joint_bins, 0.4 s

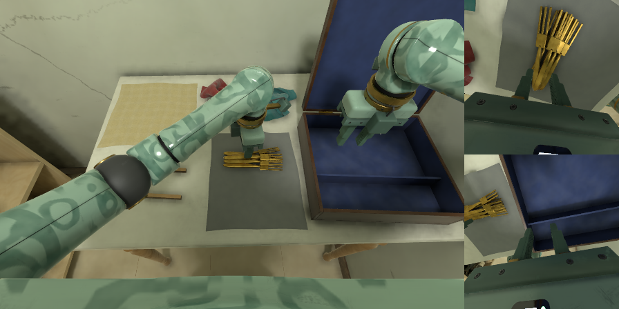R joints 69 56 -65 117 119 -121 99, 421 -262 167, 0 0 -100, -1 -100 0, 32. L joints 52 -6 -54 73 81 -132 22, 469 -39 61, 1 0 -100, -99 -15 -1, 32. Torso joints 344. Base. Head 0 58. Camera 133 0 566, 53 0 -85, 0 -100 0

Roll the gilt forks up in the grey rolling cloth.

127 108 122 114 118 129 131 75 127 138 136 136 134 120 175 74 128 128 128 128 128 128
